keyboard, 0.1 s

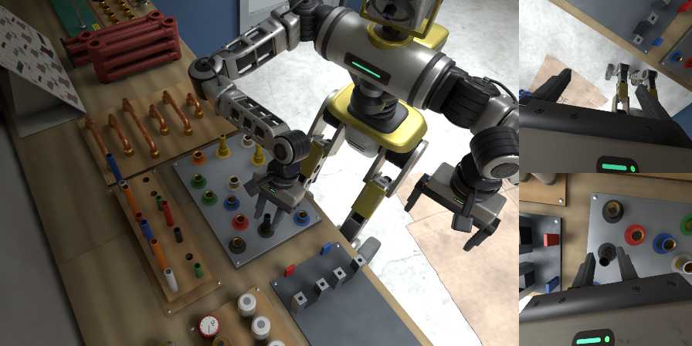R 46 806 461, -19 95 -25, -79 0 61, 36. L 357 638 362, 0 100 0, -75 0 66, 110. Base. Camera 1682, 3 81 59, 100 -4 0

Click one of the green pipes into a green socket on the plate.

R> r7
